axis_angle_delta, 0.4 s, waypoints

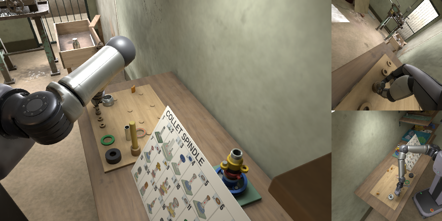R 513 -16 44, 0 0 -100, 84 54 0, 4, tips 12 26 105, 14 48 106, 6 37 55, -8 34 50. Base. Camera -279 -522 730, 76 17 -62, 21 -98 -1

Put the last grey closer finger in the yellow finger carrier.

position: 0.0 0.0 0.6; gripper: 0.0; thumb: 0.1 0.7 -0.2; index: 0.1 -0.9 -0.3; middle: 0.0 0.1 -0.1; ring: 0.0 0.1 -0.2
base: 0.0 0.0 0.0
